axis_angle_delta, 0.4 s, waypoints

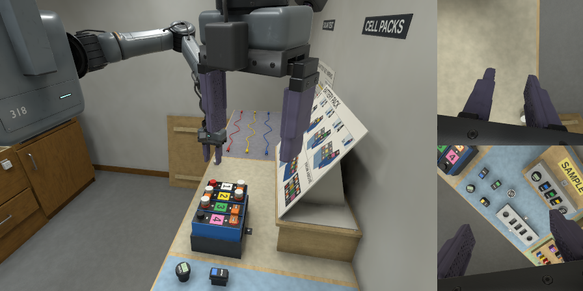R 603 -217 453, 2 6 -100, 85 -53 -1, 94. L 436 280 113, 0 -1 -100, -96 27 0, 38. Base. Camera 621 -468 563, -19 87 -45, 98 20 -2

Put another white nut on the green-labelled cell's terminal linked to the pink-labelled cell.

right position: 0.0 0.0 0.0
left position: -1.5 11.0 -4.2; rotation: 0.01 0.00 1.00 25.1
base: 0.0 0.0 0.0
